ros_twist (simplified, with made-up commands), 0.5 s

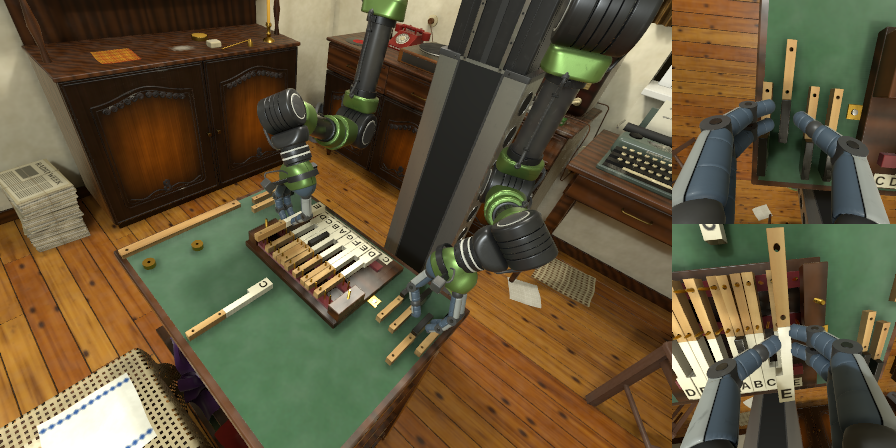R 464 -94 867, 6 -7 -100, -1 -100 7, 6, tips 0 -11 144, 12 13 146, -12 13 146. L 430 263 839, 30 3 -95, 0 -100 -3, 20, tips 0 19 145, 12 -18 147, -12 -18 146. Base. Camera 869 364 1397, -58 -47 -66, -70 71 11

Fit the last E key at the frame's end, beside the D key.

right_twist: {linear: {x: -0.027, y: -0.028, z: -0.017}, angular: {x: -0.01, y: 0.00, z: 0.00}}
right_gripper: {position: 0.000}
right_thumb: {thumb_x: 0.000, thumb_y: 0.000, thumb_z: 0.000}
right_index: {index_x: 0.000, index_y: 0.000, index_z: 0.000}
right_middle: {middle_x: 0.000, middle_y: 0.000, middle_z: 0.000}
left_twist: {linear: {x: 0.000, y: -0.001, z: 0.001}, angular: {x: 0.00, y: 0.00, z: 0.00}}
left_gripper: {position: 0.020}
left_thumb: {thumb_x: 0.000, thumb_y: 0.000, thumb_z: 0.000}
left_index: {index_x: 0.000, index_y: 0.000, index_z: 0.000}
left_middle: {middle_x: 0.000, middle_y: 0.000, middle_z: 0.000}
cmd_vel: {linear: {x: 0.000, y: 0.000}, angular: {z: 0.000}}
